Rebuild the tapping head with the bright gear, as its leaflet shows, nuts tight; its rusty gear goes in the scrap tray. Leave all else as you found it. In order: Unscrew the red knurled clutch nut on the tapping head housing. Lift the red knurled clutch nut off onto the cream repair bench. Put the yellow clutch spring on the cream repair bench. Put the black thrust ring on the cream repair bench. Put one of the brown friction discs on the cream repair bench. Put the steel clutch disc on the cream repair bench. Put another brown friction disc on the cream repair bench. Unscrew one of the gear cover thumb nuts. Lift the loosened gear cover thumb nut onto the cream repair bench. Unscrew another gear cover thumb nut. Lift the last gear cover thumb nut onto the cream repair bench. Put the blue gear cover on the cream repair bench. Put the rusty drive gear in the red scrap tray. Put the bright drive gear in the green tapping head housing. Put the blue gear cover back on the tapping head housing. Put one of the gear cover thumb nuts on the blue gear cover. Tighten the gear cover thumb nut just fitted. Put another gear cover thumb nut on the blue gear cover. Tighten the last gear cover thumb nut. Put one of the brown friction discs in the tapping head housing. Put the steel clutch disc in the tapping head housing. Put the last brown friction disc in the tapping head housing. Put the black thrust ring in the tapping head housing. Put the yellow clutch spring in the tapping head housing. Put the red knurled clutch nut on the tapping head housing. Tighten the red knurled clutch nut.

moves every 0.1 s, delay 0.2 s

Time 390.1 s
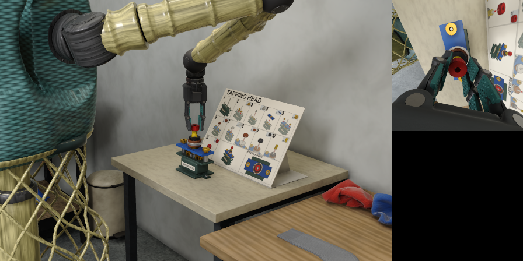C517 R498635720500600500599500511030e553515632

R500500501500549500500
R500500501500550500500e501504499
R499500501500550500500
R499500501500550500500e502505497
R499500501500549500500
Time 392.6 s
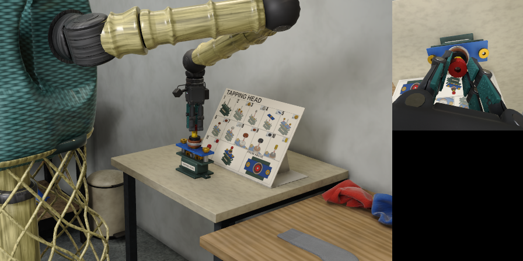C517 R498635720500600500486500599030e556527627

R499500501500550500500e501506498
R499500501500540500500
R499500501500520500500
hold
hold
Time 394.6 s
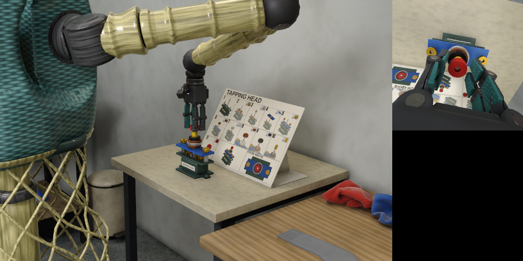C517 R498635720500600500441500580043e556526627

R499500500500451499500
R500499500500451500500e499495501
R500499500499451500500e500497501
R499500500499451500500
R499500501500450500500e499495502
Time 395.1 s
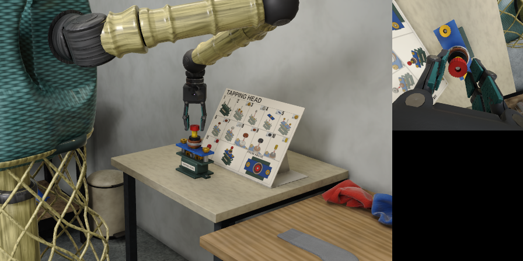C517 R499635720500600500400500499043e555523628

R500500501500450500500
R500500500500451500500e499497501
R499499500500451500500
R499500500500451500500e500497500
R500500500500451500500
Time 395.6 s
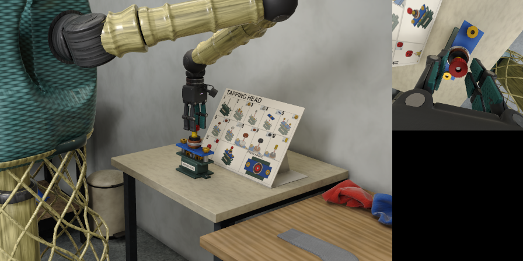C517 R498635720500600500443500418043e555521629

R500500500500451500500e499496502
R500499500500451500500e499497502
R499499500500450500500e499497502
R499500501500450500500e499496503
R500500501500451500500e499496502
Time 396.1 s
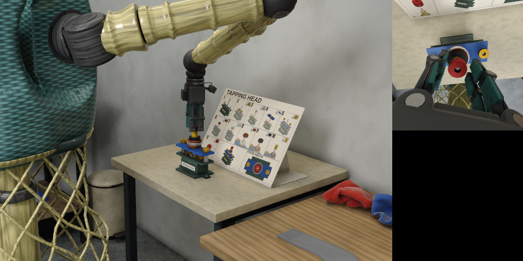C517 R499635720499600500533500406043e554519630

R500500500500451500500e499496502
R499500499500451500500e499496502
R499499500500451500500e499497502
R500499500500451500500
R500499500500462500500e499497501
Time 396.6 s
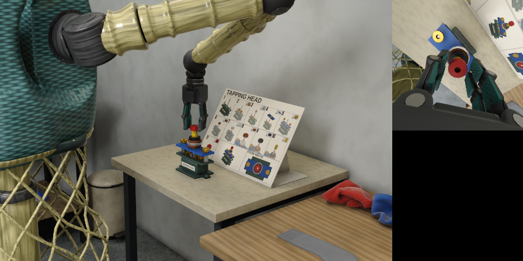C517 R498635720499600500596501472043e554516632

R499500501500482500500
hold
R500500500
R500499500500500499460
R500499500500500499460
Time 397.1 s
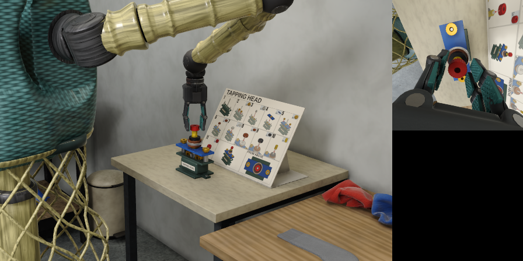C517 R498635720499600500599501516043e553515632

R499500500500500500460
R500500500500500500469
hold
hold
R500500500500512500500
R500500500500532500500e501504498
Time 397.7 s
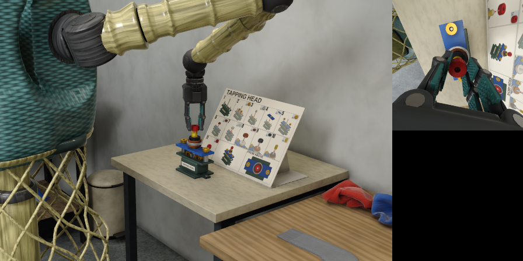C517 R498635720500600500599500516030e553515632

R500500500500545500500
R500500500500550500500e501505498
R500500500500550500500
R500500500500550500500e502505496
R499500500501550500500
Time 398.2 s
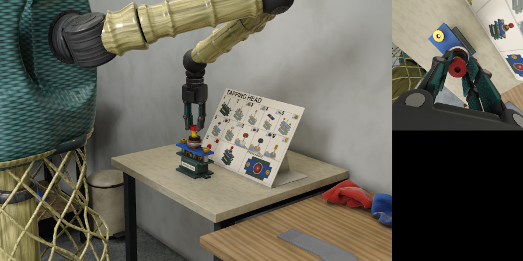C517 R498635720500600500590500457030e554516632

R499500500501550500500e501505497
R499500500500550500500e502506496
R499500500500550500500
R499500501501550500500e501505498
R499500501501550500500
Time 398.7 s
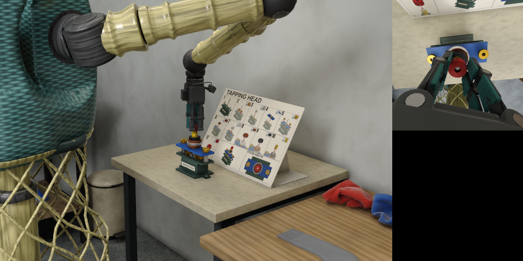C517 R498635720500600500516500401030e554519630

R499500501501550500500e501506498
R499500501501550500500
R499500501501551500500e501506497
R499500501501550500500e501508497
R500500501501550499500e501507498
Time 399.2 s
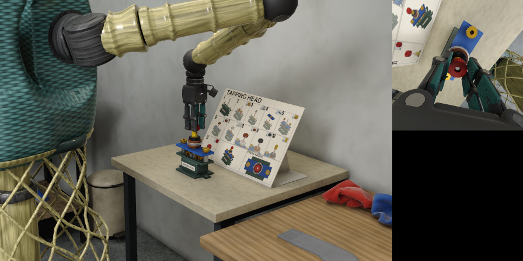C517 R498635720500600500429500430030e555521630

R500500501501550499500
R500500501501550499500e501505497
R500500501500550499500
R500500501500551499500e501506500
R500500501500551499500
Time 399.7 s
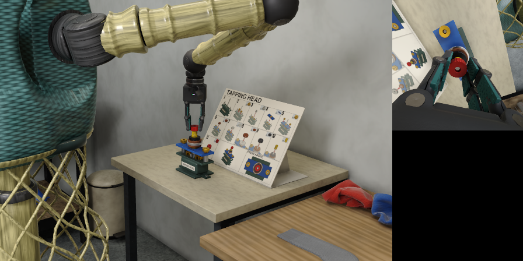C517 R498635720500600500402500518030e555524628

R500500501500550499500e502506497
R500500501500551500500
R499500500501552500500e501505496
R499500500501544500500
R500500501500525500500
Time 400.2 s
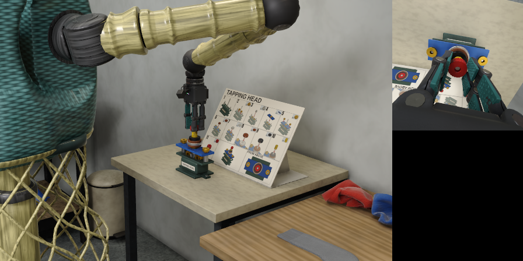C517 R498635720500600500457500590031e556526627

hold
hold
R499500500500522500500e501505498
R499500500500542500500
R500500500500548500500e501506497
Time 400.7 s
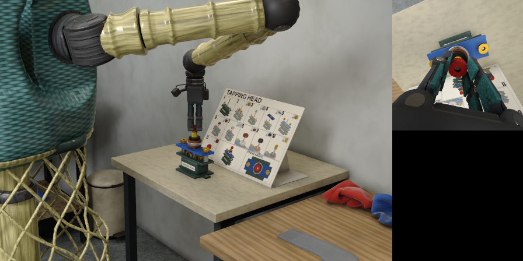C517 R498635720500600500496500600030e556527627

R500500500500547500500
R499500501500530500500
R499500501500511500500
hold
hold
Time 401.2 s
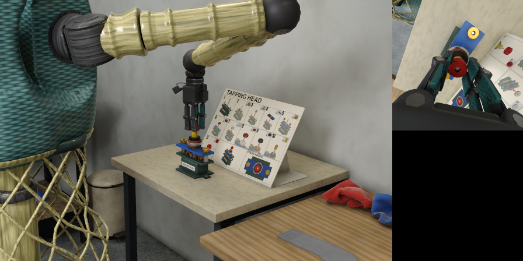C517 R498635720500600500560500580030e556529626

R500500500500502500513
hold
hold
hold
R499499500
